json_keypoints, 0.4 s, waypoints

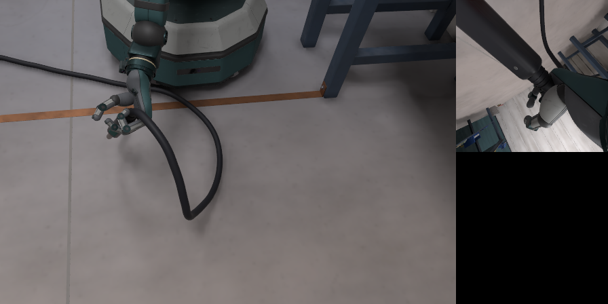R 681 -277 378, 57 -82 -5, 72 53 -46, 7, tips 1 15 121, 19 33 103, 6 40 65. Base. Camera 1254 -224 1102, -54 20 -81, 22 97 10
{"arm": {"points": [613.3, -178.8, 384.5, 671.8, -284.4, 384.3, 691.1, -270.3, 372.0], "thumb": [1.1, 14.6, 121.4], "index": [18.5, 32.6, 103.1], "middle": [5.9, 40.3, 64.6]}, "base": [0.0, 0.0, 0.000]}

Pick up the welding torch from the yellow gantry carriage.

{"arm": {"points": [597.5, -190.9, 396.3, 649.1, -299.0, 381.7, 668.0, -285.2, 369.8], "thumb": [1.1, 14.7, 121.4], "index": [18.5, 32.5, 102.9], "middle": [5.8, 40.0, 63.4]}}
